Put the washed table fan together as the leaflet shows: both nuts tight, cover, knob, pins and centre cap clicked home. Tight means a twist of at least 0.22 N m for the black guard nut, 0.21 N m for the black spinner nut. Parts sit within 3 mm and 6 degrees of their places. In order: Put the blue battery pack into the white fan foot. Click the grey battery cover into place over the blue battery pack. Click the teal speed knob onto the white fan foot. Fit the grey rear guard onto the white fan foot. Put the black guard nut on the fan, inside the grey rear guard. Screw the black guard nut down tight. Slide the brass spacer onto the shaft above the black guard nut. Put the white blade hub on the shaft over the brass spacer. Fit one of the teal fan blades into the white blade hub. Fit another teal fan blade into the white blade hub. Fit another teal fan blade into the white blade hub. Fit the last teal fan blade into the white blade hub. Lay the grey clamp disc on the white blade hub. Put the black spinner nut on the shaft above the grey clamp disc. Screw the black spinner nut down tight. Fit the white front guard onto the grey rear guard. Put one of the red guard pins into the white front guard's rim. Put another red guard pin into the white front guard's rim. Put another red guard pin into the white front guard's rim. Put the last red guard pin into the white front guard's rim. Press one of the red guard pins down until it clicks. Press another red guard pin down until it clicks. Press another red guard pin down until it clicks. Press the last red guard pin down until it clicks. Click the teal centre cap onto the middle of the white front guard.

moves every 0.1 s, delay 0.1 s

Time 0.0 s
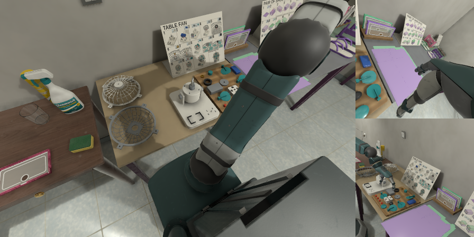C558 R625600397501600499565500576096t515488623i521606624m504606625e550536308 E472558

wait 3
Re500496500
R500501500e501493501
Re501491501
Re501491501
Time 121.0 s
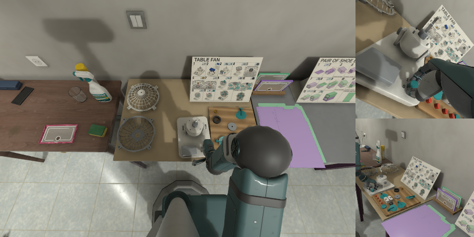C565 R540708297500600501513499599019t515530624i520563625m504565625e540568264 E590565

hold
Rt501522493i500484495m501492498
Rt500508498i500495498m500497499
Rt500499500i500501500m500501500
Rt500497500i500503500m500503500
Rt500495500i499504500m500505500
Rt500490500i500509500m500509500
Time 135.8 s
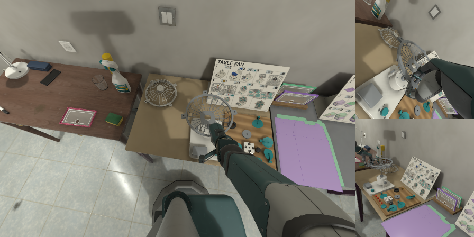C565 R541653298513599505494495600022t515527624i522563626m505564626e533529217 E590565

Rt505530489 B500500463
B500500475
R499499500 B500500487
B494500497
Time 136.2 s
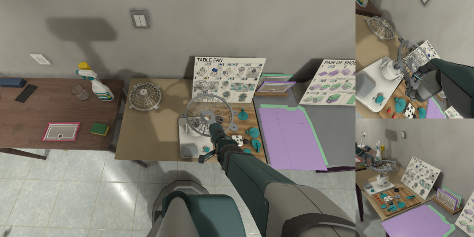C565 R541653298513599506494495600022t516527624i522563626m505564626e534529217 E590565

B481500500
B467500501
B463500501
B470500501
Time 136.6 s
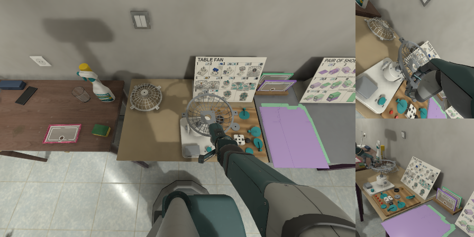C565 R540653298513599506494495600022t517526624i522563626m505564626e533529217 E590565

R502500500 B485500500
hold
hold
hold
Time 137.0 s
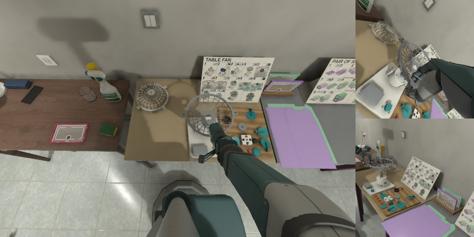C565 R541653298513599506494495600022t517526624i522563626m505564626e533529217 E590565

hold
hold
hold
hold
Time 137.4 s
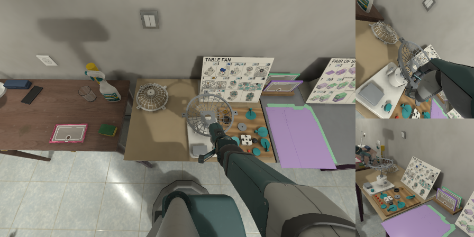C565 R540653298513599506494495600022t517526624i522563626m505564626e533529217 E590565

hold
R502504500
R504509499500501500500
R505512499
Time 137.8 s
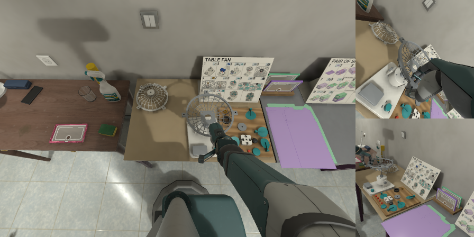C565 R541654298513599506494495600022t517526624i522563626m505564626e534529218 E590565

R504511499501501500500
R503506499501501500500
hold
R500500500
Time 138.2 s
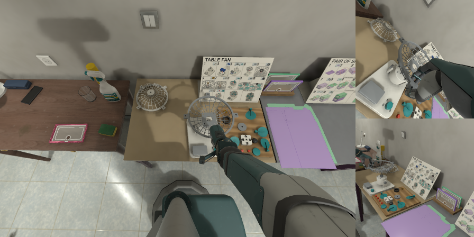C565 R542658298513599506496495600022t517526624i522563626m505564626e535531222 E590565

hold
Rt502531489
hold
hold
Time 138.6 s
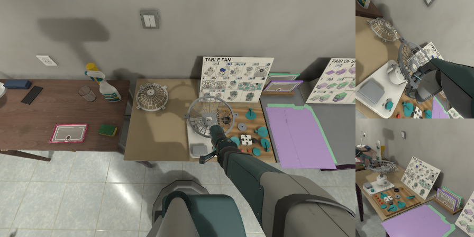C565 R542658298513599505496495600022t517527624i522563626m505564626e535531222 E590565

hold
hold
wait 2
R499504500
R499510500500499500500
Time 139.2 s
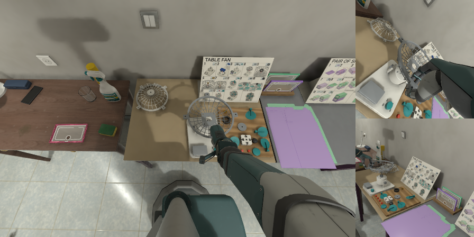C565 R542659298513599506496495600022t516527624i522563626m505564626e535531222 E590565

R499518500
R499525500
R500523500
R500517500
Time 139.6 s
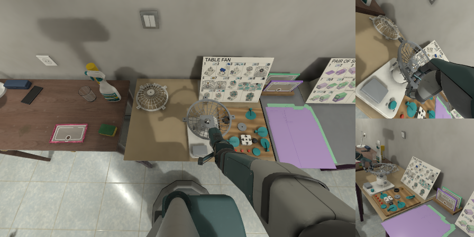C565 R542667298514599505495496600022t516527624i522563626m505564626e535534230 E590565

R500508500
hold
hold
hold
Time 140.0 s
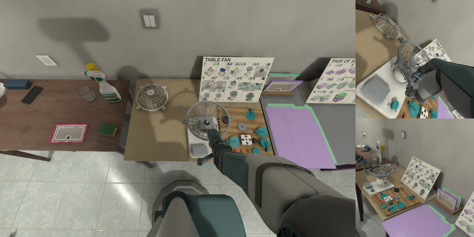C565 R542670298514599505495495600022t516527624i522563626m505564626e536537234 E590565

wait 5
R500503499
R500506499
R500509500
R500510500t504531489
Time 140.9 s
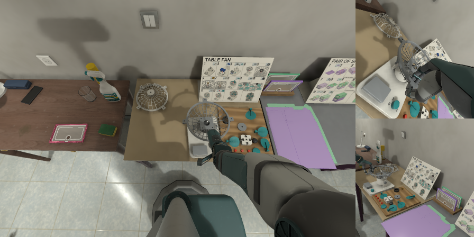C565 R542672298514599505495495600022t516527624i522563626m505564626e536538235 E590565

R500509499
R500508499
hold
hold
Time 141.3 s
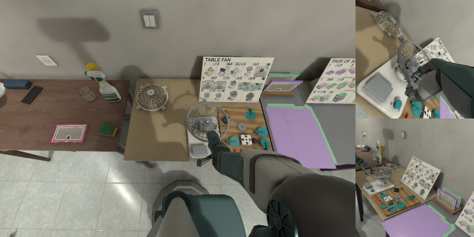C565 R542676298514599505495495600022t516527624i522563626m505564626e537540239 E590565

hold
hold
R500500500
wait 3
R499501500
R499502500
R500502500
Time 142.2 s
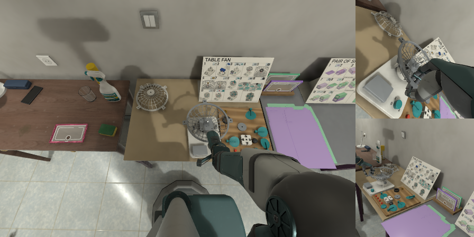C565 R542676298514599505495495600022t516527624i522563626m505564626e537541240 E590565

R501501500
R501501500
hold
R500500501
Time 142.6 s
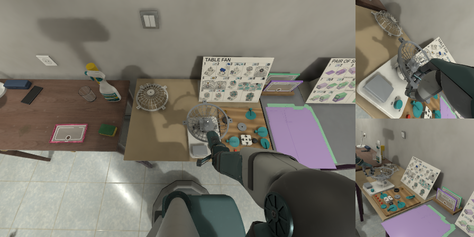C565 R542677298514599505495495600022t516527624i522563626m505564626e537542241 E590565

R499500501
R498500500
hold
R499500499
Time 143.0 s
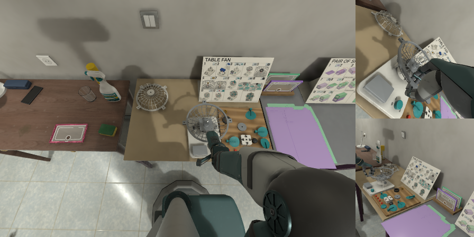C565 R542677298514599505495495600022t516527624i522563626m505564626e537542241 E590565

hold
R500500499
R501500499
hold
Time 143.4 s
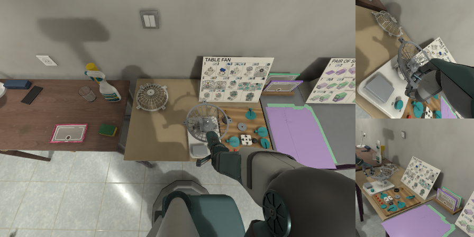C565 R542677298514599505495495600022t516527624i522563626m505564626e537542241 E590565

R501501500
R502501500500501500500
hold
R501500500
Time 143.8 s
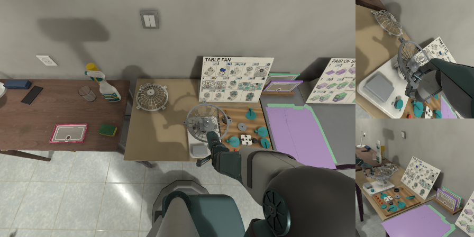C565 R542678298514599505496496600022t516527624i522563626m505564626e537542241 E590565

R500500500
R499501500
R497501500501500500500
R497500500501499500500
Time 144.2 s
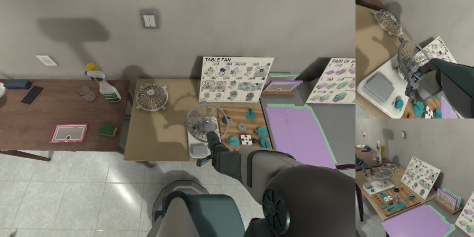C565 R542678298513599505496495600022t516527624i522563626m505564626e537542242 E590565

R498500499
hold
R500501500
R501501500
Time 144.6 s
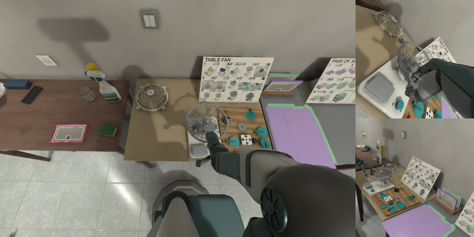C565 R542678298514599506495495600022t516527624i522563626m505564626e537542242 E590565

R502501500500501500500
hold
R500500500500500500500
R499500500
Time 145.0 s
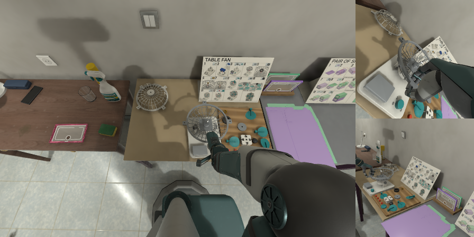C565 R542679298513599505496495600022t516527624i522563626m505564626e537543243 E590565

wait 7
Rt502525492i498483494m500490496
Rt501510498i499493498m500496499
Rt500499500i500501500m500501500
Rt500497500i501503500m500503500
Rt500496500i501505500m500505500
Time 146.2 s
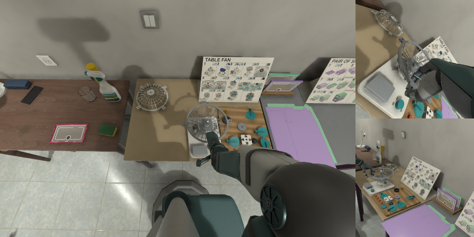C565 R542679298513599505495495600024t516525625i521564626m505565626e537543243 E590565

Rt500491499i500512499m500511499
Rt500493500
Rt499496500i499506500m499506500
Rt499500500m499501500
